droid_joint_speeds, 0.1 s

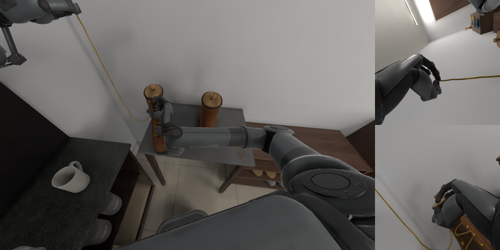R joints 41 43 -62 122 138 71 -18, 581 21 266, 73 68 -3, 65 -69 31, 3, tips 17 32 108, 25 60 109, 6 44 75, -13 40 67. L joints 111 84 -110 92 38 59 11, 623 139 578, 68 -71 -15, 61 68 -41, 0, tips 16 -40 108, 24 -51 110, 6 -45 65, -13 -42 58. Torso joints 633. Base. Camera 124 -21 629, 62 -17 -76, -27 -96 0

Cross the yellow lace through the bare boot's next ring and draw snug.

[0.07, -0.01, 0.09, -0.08, -0.05, -0.33, 0.32, 0.97, 0.000, 0.000, 0.000, 0.000, 0.000, 0.000, 0.000, 0.000, 0.000, 0.000, 0.000, 0.000, -0.38, -0.12, 0.05, 0.20, 0.00, -0.13, -0.43, 1.00, 0.000, 0.000, 0.000, 0.000, 0.000, 0.000, 0.000, 0.000, 0.000, 0.000, 0.000, 0.000, 0.000, 0.000, 0.000, 0.00]
